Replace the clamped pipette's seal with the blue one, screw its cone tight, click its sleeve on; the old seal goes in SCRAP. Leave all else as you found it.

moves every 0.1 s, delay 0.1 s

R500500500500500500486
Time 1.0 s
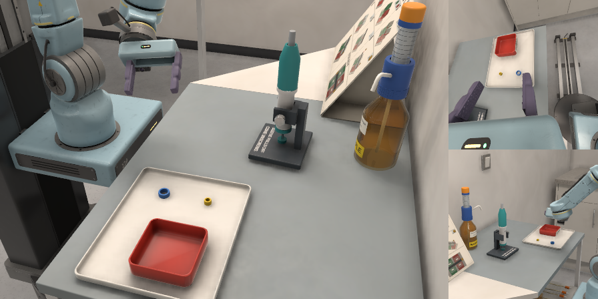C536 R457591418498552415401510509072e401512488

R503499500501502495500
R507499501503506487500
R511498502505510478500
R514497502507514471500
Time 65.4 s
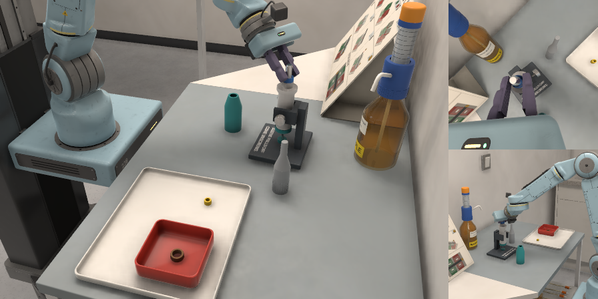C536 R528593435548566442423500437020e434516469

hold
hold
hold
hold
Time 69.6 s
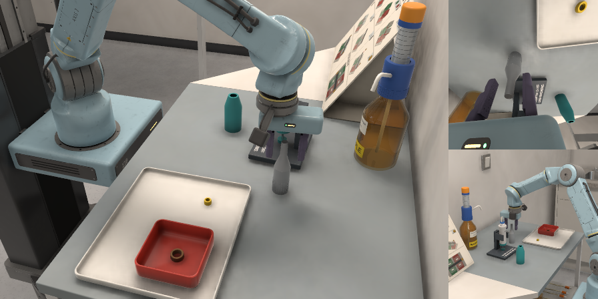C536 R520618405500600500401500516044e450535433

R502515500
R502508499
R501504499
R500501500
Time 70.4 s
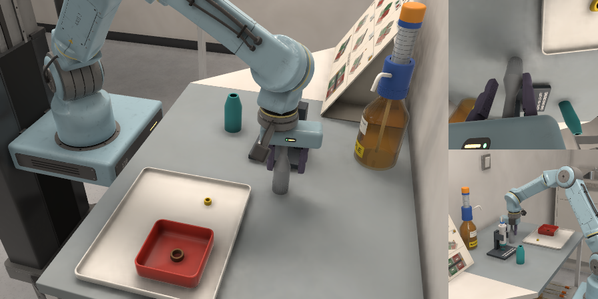C536 R521623405500600500401500516042e452537432

R500500500500500500460
R500500500500500500468
hold
hold
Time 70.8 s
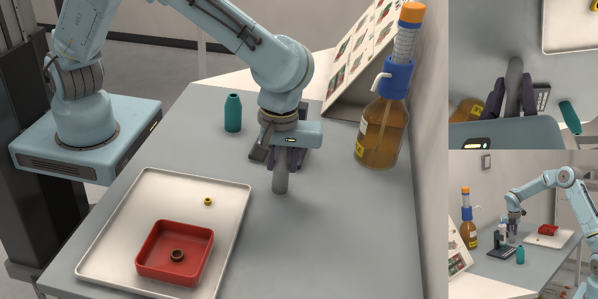C536 R521623405500600500401500516029e452537432

hold
R501497499
R501494499
R501489500
R500486500
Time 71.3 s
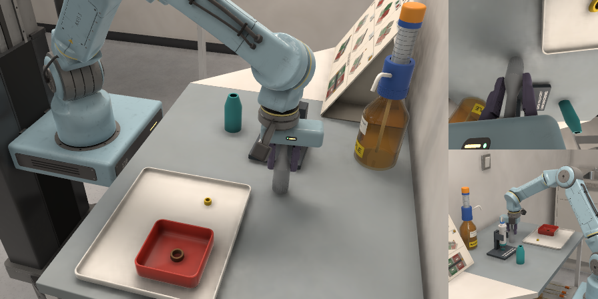C536 R521622405500600500401500516029e451537432

R500486500
R500488500
R500493500
hold
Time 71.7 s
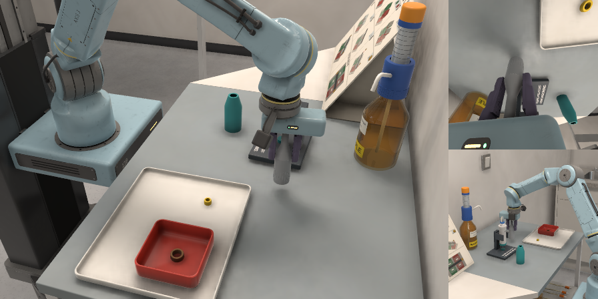C536 R521615405500600500401500516029e450535434

hold
R500490504500497500500
R501477508500495500500
R502464511500493500500
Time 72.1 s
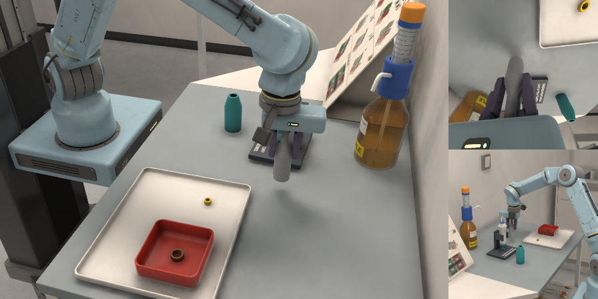C536 R521612406500600500401500513029e449533435

R503456514500490500500
R502452516500489500500
R502452516500490500500
R502454516501490500500
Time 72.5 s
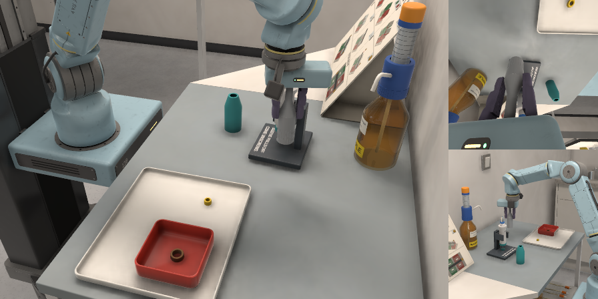C536 R522593412500600499400500498029e446528442

R503454519500489501500
R503457523500488501500
R504462529500487500500
R504479533500488500500
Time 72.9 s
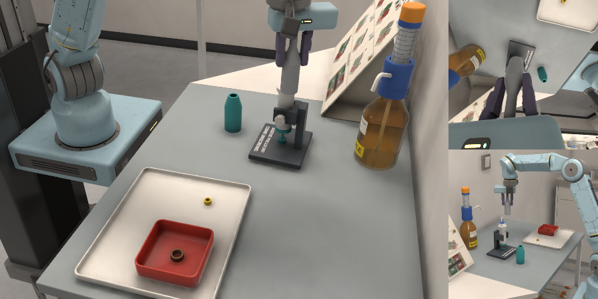C536 R523573422500600500402500480029e445525448

R505496536500490500500
R504504528500494501500
R502505519500496500500
R502504509
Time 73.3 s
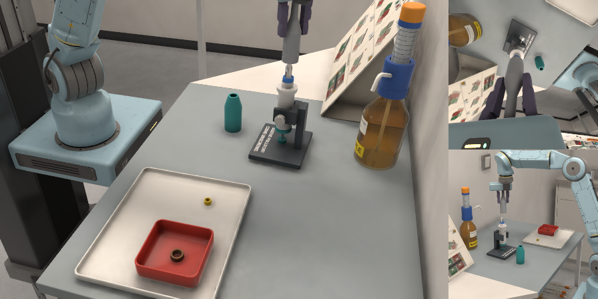C536 R525571435500600499405499468029e445523453

hold
hold
hold
hold
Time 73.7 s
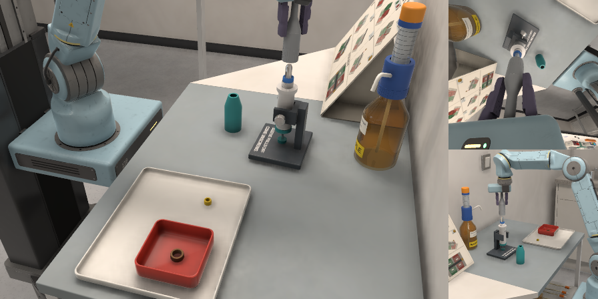C536 R525571437500600500406500467029e445523453

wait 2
R500503500
R500507500
R500511500
R500514500
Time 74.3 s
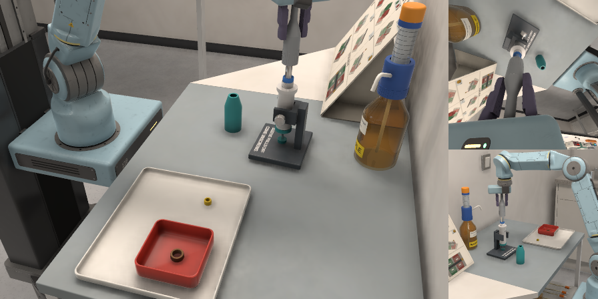C536 R525573437500600500406500467029e445523453

R500514500
R500514500
R500512500
R500511500
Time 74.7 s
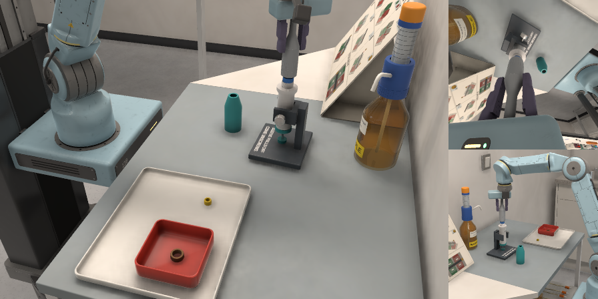C536 R525580437500600500406500467029e445524452

R500509500
R500507500
hold
hold
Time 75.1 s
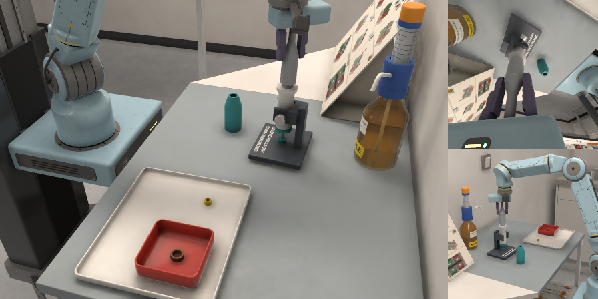C536 R525583437500600500406500467029e445524452

hold
R500502500
R500504501500501500500
R499504502501508500500
R499501503501518500500
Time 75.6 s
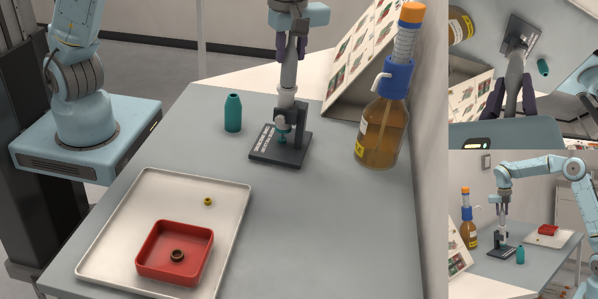C536 R525584437500600500405500469029e445524452

R500500505500531500500
R500500506500542499500
R502500506500547499500
R503500506500548499500
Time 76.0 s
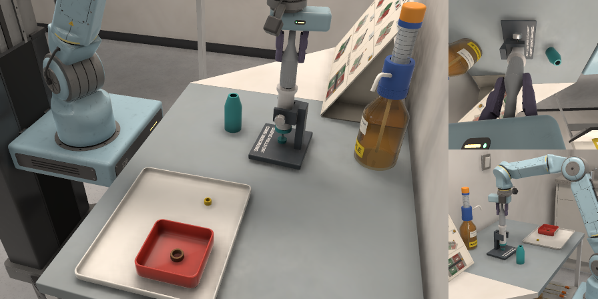C536 R525584439499600500404499529029e446523456

R504500505500549499500e503500506
R505500505500550499500e504501505
R506500503500549499500
R507500502499550499500
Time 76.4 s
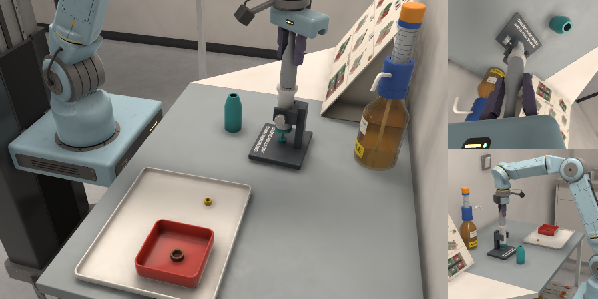C536 R527584441499600501450499587029e448523458

R507500501499551499500
R508500499499553499500
R507500498499553499500
R507500496499552499500
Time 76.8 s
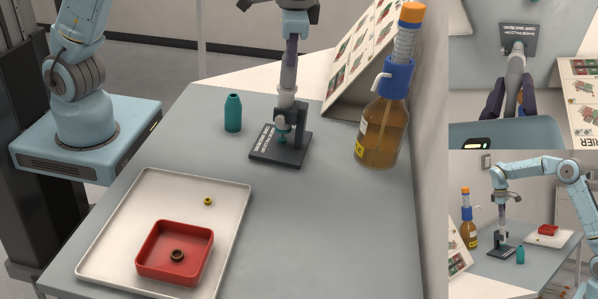C536 R530584441500600501527499596029e451524462

R506500495499551499500
R505500494499552500500
R504500493499554500500
R502500492499554500500
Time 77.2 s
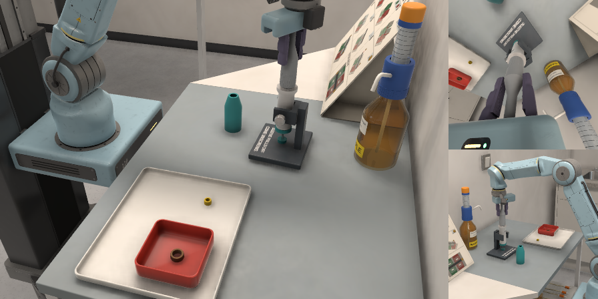C536 R532585440500600500588500547029e454525464

R501500491499554500500
R499500491500554500500
R498500491500554499500
R496500492499555500500
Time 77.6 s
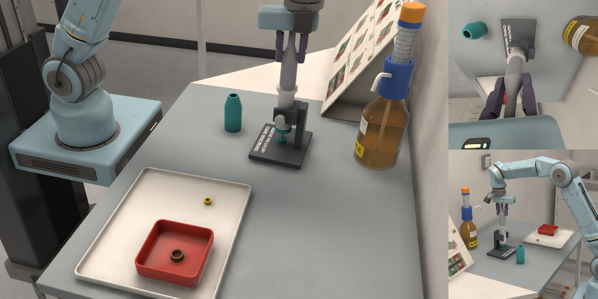C536 R532585437500600500595500468029e456526467

R495500493499554500500
R494500494499552499500
R493500495500550499500e497497504
R494499496500541500500
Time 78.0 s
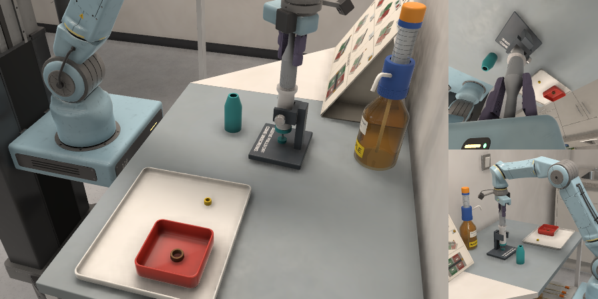C536 R530585435500600500543500410029e457525469

R495499497499527500500
R496499498499515500500
R498499498499507500500
hold
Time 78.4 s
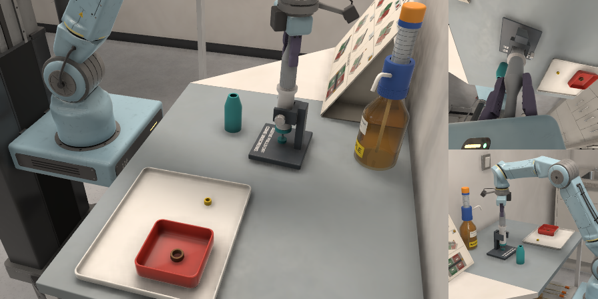C536 R529585434500600500516500401029e456525471

hold
R498499499499499500516
hold
R499500499
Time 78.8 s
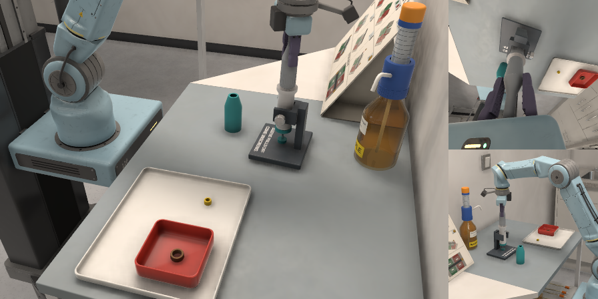C536 R529585434500600500516500401035e456525471

hold
hold
R501498498
R503497496500499500500
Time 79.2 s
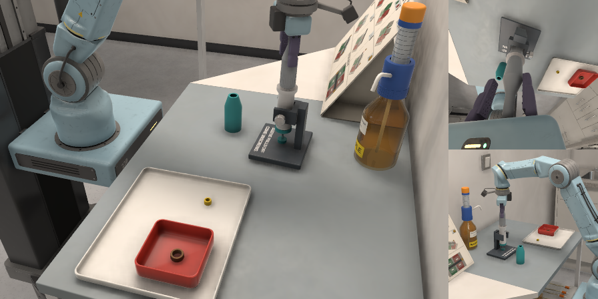C536 R529585434500600500517500401045e456525471

R503498497500491500500
R504499499500481500500
R505500502500467500500
R507500504500454501500
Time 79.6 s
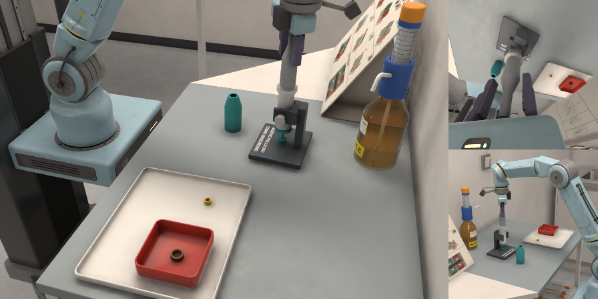C536 R531584433500600500545500411045e457526469

R507500506500448501500
R507501507500446501500
R505500509500444500500
R503500510500443500500
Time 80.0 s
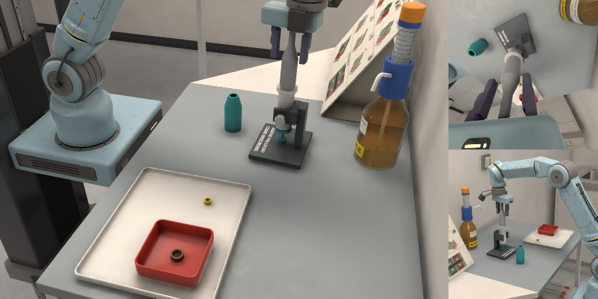C536 R533584436500600500592500462045e458526467

R500500509500445500500
R499500510500444501500
R497500509500445501500
R495500508500447500500
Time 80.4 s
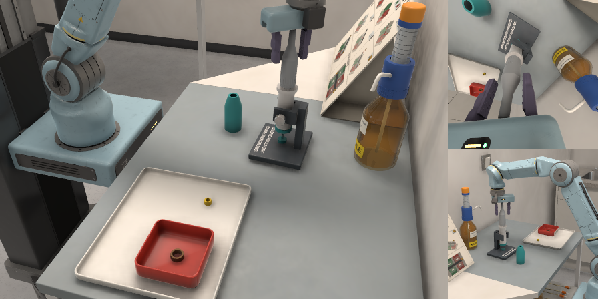C536 R533584441500600500585500553045e455525464

R493500506500447500500
R492500506500447500500
R492500504500448500500
R491500502499447500500
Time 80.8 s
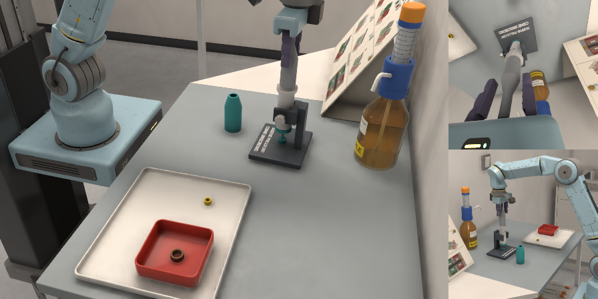C536 R530584443500600500520500598045e451523462

R491500500499449501500e490497492
R492500498500450501500
R492500496500450500500
R492500495500449500500
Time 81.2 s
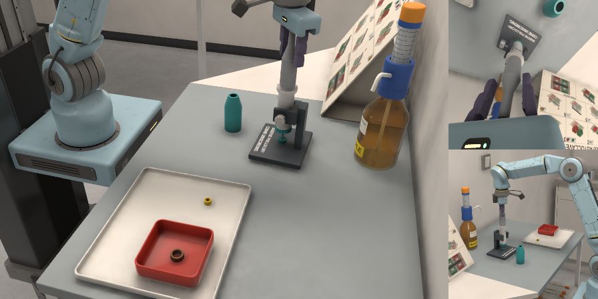C536 R527584442500600500455500589045e447522460

R493500494500450501500
R495500493500452501500
R497500493500451500500
R498500492500450500500
